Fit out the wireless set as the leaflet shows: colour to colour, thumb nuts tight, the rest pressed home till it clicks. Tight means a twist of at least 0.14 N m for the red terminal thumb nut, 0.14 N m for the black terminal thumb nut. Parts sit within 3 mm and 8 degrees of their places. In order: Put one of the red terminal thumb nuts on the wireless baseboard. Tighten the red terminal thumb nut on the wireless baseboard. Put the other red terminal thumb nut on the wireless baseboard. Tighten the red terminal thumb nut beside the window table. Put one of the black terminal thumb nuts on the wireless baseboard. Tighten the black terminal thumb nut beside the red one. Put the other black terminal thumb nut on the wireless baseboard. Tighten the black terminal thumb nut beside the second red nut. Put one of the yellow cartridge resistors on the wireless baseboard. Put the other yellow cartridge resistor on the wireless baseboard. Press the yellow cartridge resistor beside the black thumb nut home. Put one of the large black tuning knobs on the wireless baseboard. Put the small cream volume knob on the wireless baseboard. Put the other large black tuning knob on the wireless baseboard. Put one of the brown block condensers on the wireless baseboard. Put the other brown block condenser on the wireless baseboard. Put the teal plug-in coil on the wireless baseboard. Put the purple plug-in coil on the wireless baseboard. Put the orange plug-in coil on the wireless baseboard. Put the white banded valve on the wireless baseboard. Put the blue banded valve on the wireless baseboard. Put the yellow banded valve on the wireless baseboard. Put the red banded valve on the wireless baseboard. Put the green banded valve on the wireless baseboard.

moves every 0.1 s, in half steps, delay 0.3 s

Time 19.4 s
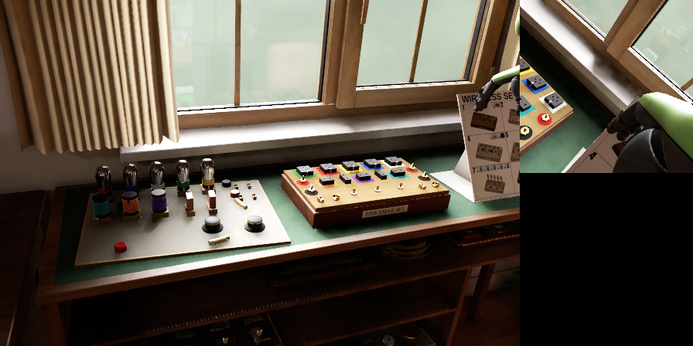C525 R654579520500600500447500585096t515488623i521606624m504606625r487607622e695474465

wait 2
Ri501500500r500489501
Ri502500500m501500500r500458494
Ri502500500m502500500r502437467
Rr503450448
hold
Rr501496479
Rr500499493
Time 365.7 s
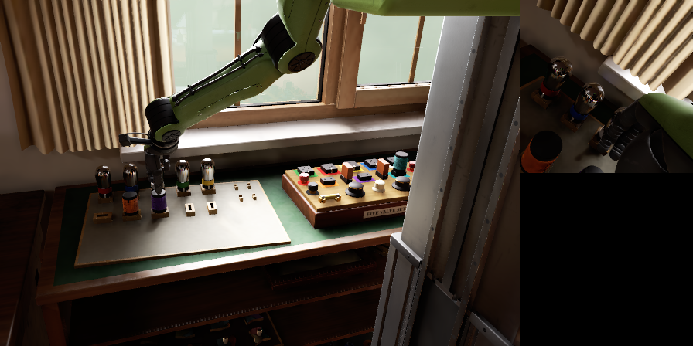C525 R442618485498600504467495594041t515519624i524575626m506576625r490540566e515531459

R498540501494500499500t500505500i500494500m500496500
R500534500496500498500t500511500m500488500
R500522500497500499500t500507500i500493500
R500510500t500505500i500493500m500495500
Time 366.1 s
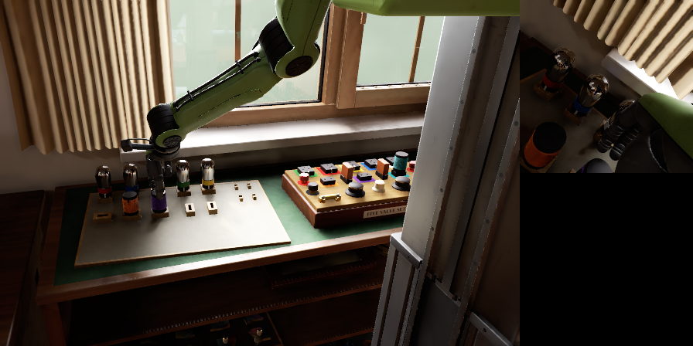C525 R443623485499600502467498594041t515519624i524575626m506576625r490540566e513533456

Rt501504499i500497499m500499499
Rt501510497i500496498m500497498r500500498
Rt501515496i499494498m500494498r500500497
Rt501513497i499495499m500495498
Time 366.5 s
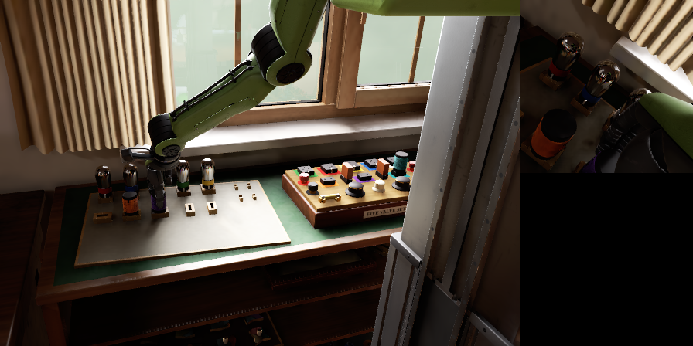C525 R443628485500600499467501594028t515524625i524568626m506568626r490540566e510535452

R500500500t501509498i499496499m500496499r500500497
Rr500500497
hold
R500498500t500509498r500501497
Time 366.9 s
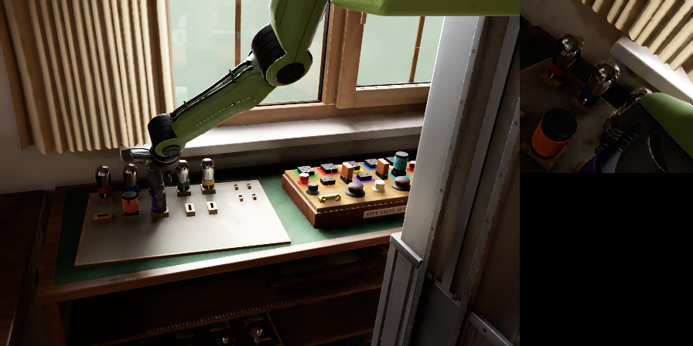C525 R443628485500600499467501594027t515526624i524568625m506568625r490540563e510535452

R500488500
R500476500503500501500
R501464502504498502500r500501498
R504454502504496507500
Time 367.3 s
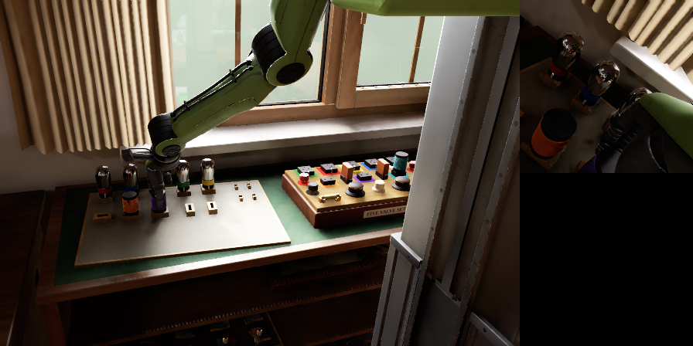C525 R443628485500600499467501594027t515526624i524568625m506568625r490541559e511535453

R514436503507492510500
R527420501507490510500r500501499
R549416501507490507500
R564424502506492506500t501511497i499494499m500495498r500501499
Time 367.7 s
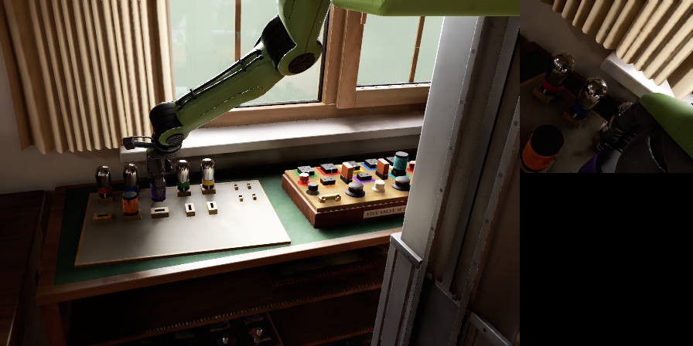C525 R443619486496600503465496594027t515526624i524568625m506568625r490542557e515532458

R566450501t501513497m500494498
R558476500498502501500i499493499
R536492500i499493498
Rt500511497i499494498
